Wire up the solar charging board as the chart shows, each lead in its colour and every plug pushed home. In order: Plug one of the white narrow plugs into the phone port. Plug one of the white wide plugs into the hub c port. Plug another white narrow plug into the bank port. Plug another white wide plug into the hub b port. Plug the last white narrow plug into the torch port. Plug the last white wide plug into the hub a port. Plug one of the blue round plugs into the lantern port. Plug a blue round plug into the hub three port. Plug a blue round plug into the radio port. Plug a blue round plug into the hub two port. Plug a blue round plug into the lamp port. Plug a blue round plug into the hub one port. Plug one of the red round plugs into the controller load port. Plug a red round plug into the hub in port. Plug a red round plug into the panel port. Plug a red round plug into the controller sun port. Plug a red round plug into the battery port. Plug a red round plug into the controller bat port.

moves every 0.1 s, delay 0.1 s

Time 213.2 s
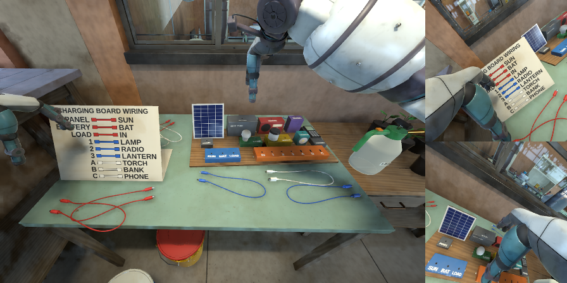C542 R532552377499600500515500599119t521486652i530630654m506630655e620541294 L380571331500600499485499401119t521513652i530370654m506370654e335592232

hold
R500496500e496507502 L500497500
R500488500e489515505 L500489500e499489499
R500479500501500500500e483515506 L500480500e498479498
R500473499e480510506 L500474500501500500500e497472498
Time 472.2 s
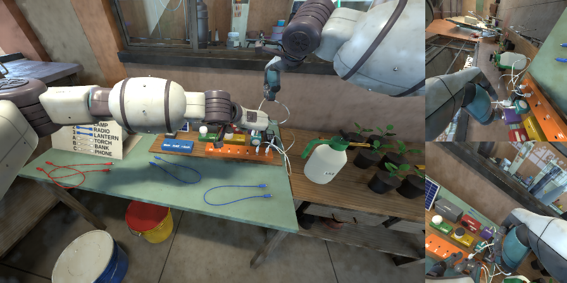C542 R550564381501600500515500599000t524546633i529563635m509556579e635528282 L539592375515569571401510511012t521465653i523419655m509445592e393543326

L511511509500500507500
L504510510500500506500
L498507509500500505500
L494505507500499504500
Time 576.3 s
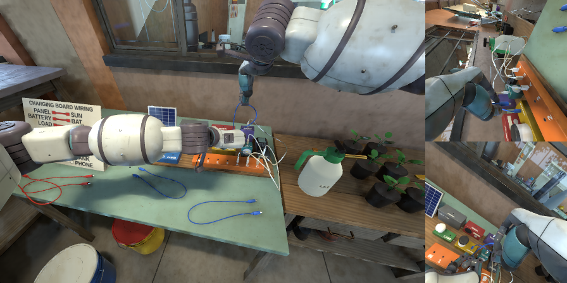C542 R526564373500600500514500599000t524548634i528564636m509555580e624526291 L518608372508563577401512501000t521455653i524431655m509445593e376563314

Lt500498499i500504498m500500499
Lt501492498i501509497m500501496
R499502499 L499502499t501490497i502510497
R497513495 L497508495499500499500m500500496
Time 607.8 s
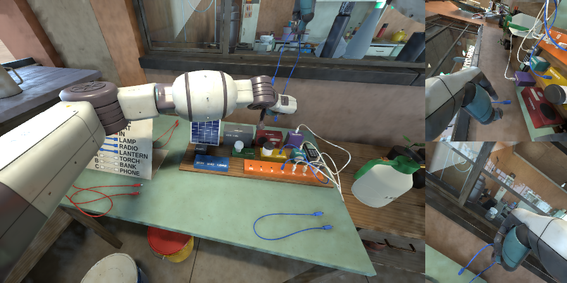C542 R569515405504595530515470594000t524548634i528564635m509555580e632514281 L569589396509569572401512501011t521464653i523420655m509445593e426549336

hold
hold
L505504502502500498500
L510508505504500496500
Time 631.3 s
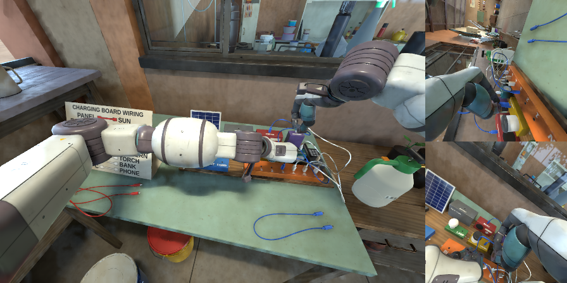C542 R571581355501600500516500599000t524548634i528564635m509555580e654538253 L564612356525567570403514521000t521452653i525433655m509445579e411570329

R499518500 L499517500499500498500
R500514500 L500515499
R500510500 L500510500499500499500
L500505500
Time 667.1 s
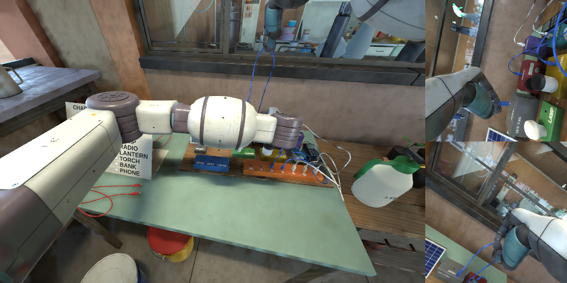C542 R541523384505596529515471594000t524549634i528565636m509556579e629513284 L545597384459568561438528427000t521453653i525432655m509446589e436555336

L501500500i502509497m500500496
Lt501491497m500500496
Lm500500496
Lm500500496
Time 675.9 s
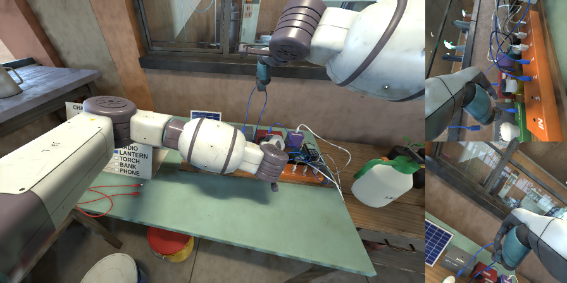C542 R541553384505596529515471594000t524549634i528565636m509556579e633527283 L550615370474562574414520454012t522465653i523419655m508446593e430557335

L494488490497518502500
L494488489497518502500
R501501499 L493489489497519501500
R508505492497500501500 L493489489497518501500e468477493
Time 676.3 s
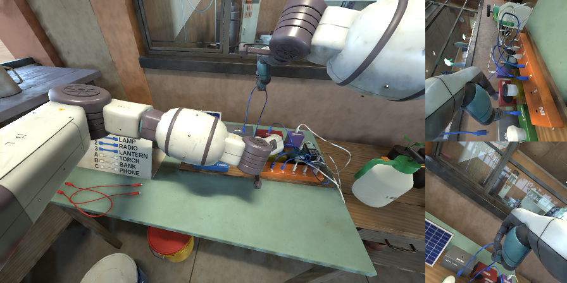C542 R541553384505596529515471594000t524549634i528565636m509556579e633527283 L548610366492564577404516476012t522465653i523419655m508446593e417549334

R515510485493500501500 L493490489497518502500
R522514478490500502500 L494491489497517502500
R525516475488499502500 L495493489497516501500
R525515476488499502500e518503479 L495494492497513501500
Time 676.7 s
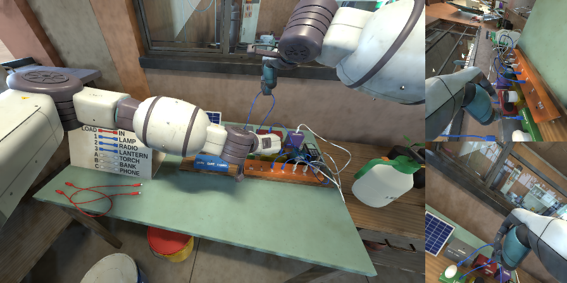C542 R546557378503598522516478596000t524549634i528565636m509556579e637528279 L547606361509566575401513500012t522465653i523419655m508446593e405541331

R522513479489500501500e516501481 L496494493497512501500
R518512482491500501500e511499485 L496495494498510501500
R515510485492500501500e510502487 L497496495498508500500
R512508488493500501500e508503490 L498498498
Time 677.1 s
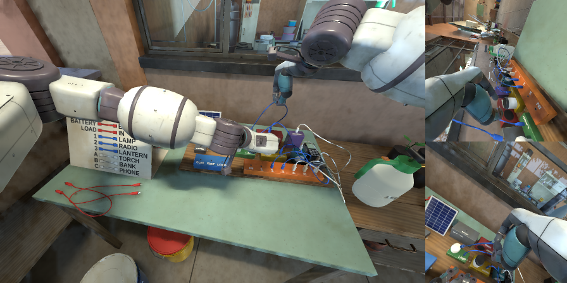C542 R555562368501600507515493599000t524549634i528565636m509556579e643529271 L545603358520568570402512517012t522465653i523419655m508446593e399533329

R509507491495500501500e505502493 L499501500499502500500
R505503496497500500500
R502499499
L500501499
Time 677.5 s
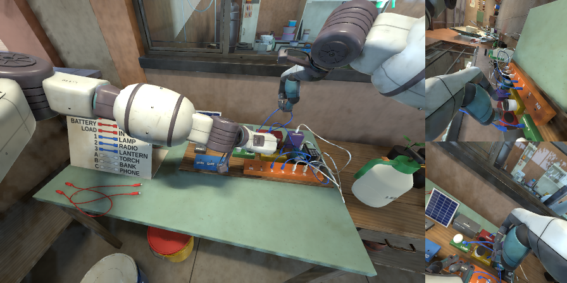C542 R559565364500600501515499599000t524549634i528565636m509556579e646530267 L545603357523569569403513520012t522465653i523419655m508446593e398532328

hold
hold
hold
hold
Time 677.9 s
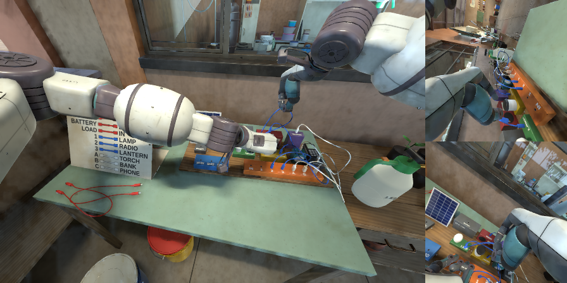C542 R559565364500600500515500599000t524549634i528565636m509556579e646530268 L545603357523569569403513520012t522465653i523419655m508446593e398532329

hold
hold
hold
hold
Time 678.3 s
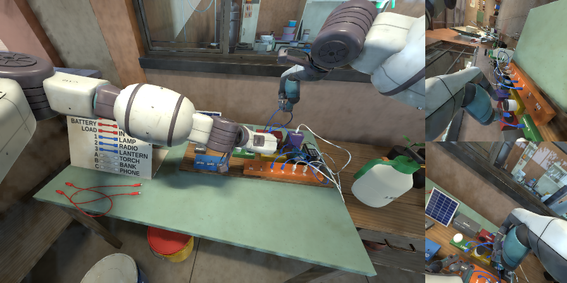C542 R559565364500600500515500599000t524549634i528565636m509556579e646530268 L545603357523569569403513520012t522465653i523419655m508446593e398532329

hold
hold
hold
hold
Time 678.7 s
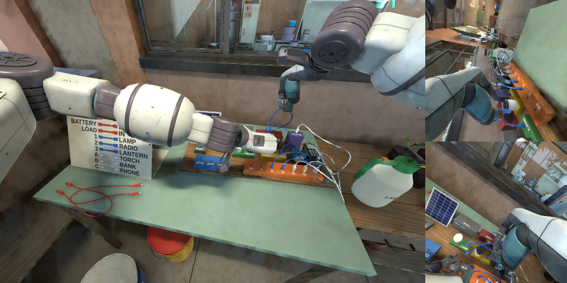C542 R559565364500600500515500599000t524549634i528565636m509556579e646530268 L545603357523569569403513520012t522465653i523419655m508446593e398532329

hold
hold
hold
hold
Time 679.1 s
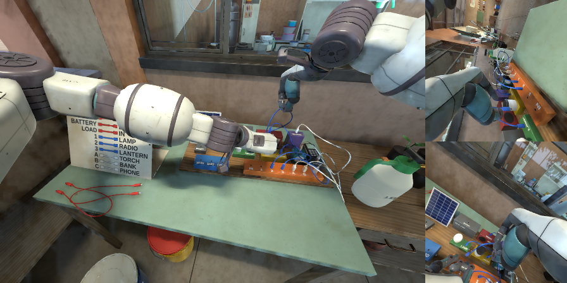C542 R559565364500600500515500599000t524549634i528565636m509556579e646530268 L545603357523569569403513520012t522465653i523419655m508446593e398532329

hold
hold
hold
hold
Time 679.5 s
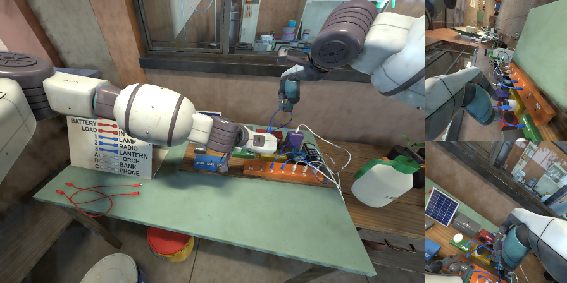C542 R559565364500600500515500599000t524549634i528565636m509556579e646530268 L545603357523569569403513520012t522465653i523419655m508446593e398532329

hold
hold
hold
hold
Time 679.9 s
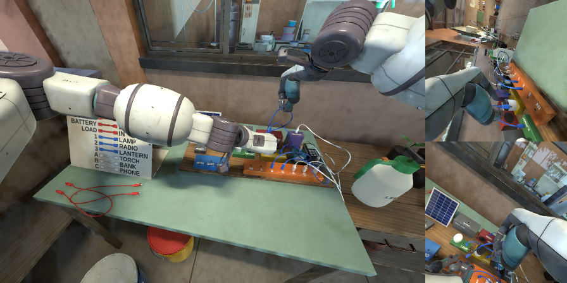C542 R559565364500600500515500599000t524549634i528565636m509556579e646530268 L545603357523569569403513520012t522465653i523419655m508446593e398532329

hold
hold
L505502504500500501500
L509504509
L511506512501500501500
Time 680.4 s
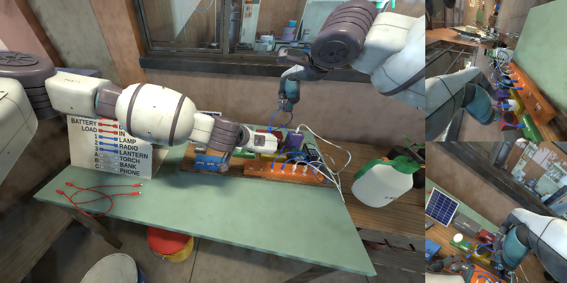C542 R559565364500600500515500599000t524549634i528565636m509556579e646530268 L546604358523569569403512520012t522465653i523419655m508446593e399532329

L510508513
L507509512501500501500
L504509510
L502508507
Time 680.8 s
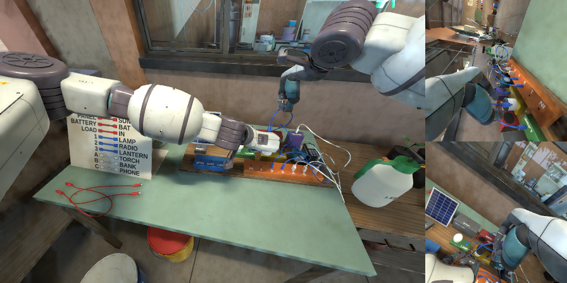C542 R559565364500600500515500599000t524549634i528565636m509556579e646530267 L550607363522569569403510520012t522465653i523419655m508446593e404533331

L502506505501500500500
L501503504
hold
hold
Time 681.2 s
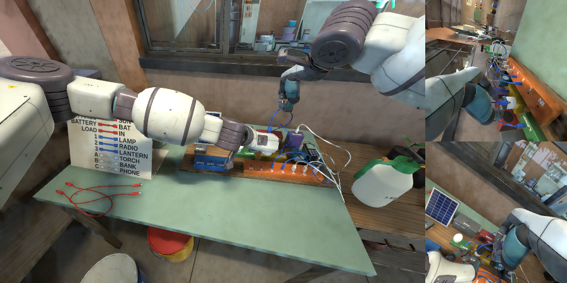C542 R559565364500600500515500599000t524549634i528565636m509556579e646530268 L550609365522568570403510521012t522465653i523419655m508446593e405535331

hold
hold
L501500498
L502500497
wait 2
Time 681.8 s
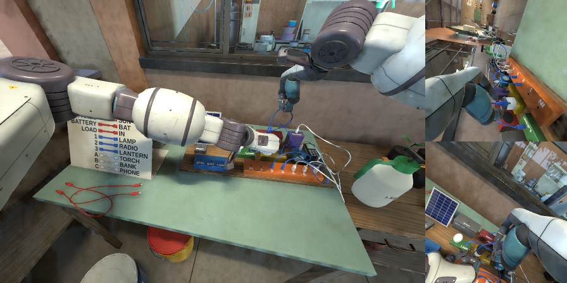C542 R559565364500600500515500599000t524549634i528565636m509556579e646530268 L551609365522568570403510521012t522465653i523419655m508446593e405535331

hold
Lt500498500i501503500
L500501500t500496500i501505500
hold
Lt500497500i500505500
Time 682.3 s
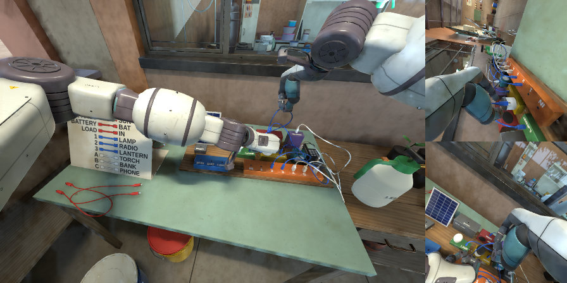C542 R559565364500600500515500599000t524549634i528565636m509556579e646530268 L551609365522568570403510521008t522462653i524423655m508446593e405535331

Lt500497500i500505500
Li500505500
Lt500497500i501505500
Lt500497500i501505500
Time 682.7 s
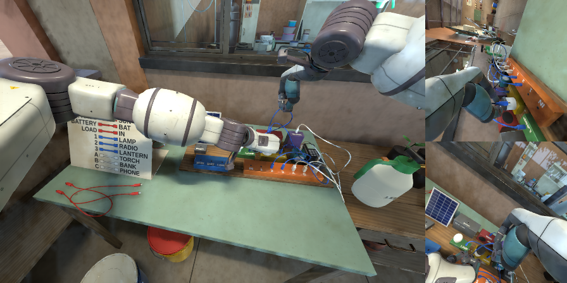C542 R559565364500600500515500599000t524549634i528565636m509556579e646530268 L551609365522568570403510521001t522459653i524429655m508445593e405535331

Lt500497500i501505500
Lt499497500i500505500
Lt499499500i500503500
Lt500498499i500504498m500500499
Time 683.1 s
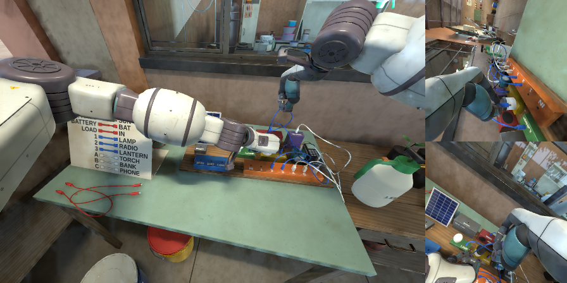C542 R559565364500600500515500599000t524549634i528565636m509556579e646530268 L551609365522568570403510521000t521456653i525433656m508445593e405535331

Lt501494498i501507497m501500496
Lt501488497i502511496
Lt501486497m500500496
Lm500500496
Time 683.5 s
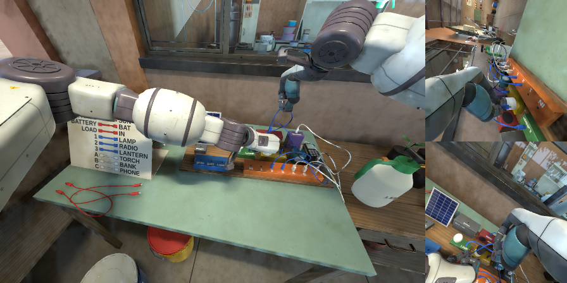C542 R559565364500600500515500599000t524549634i528565636m509556579e646530268 L551609365522568570403510521000t521458653i526439654m509445589e405535331

Lt502488498i501504499m500500496
Lt502493499m500500496
Lt502491498i500502499m500500496
Lt502490497i500505498m500500496
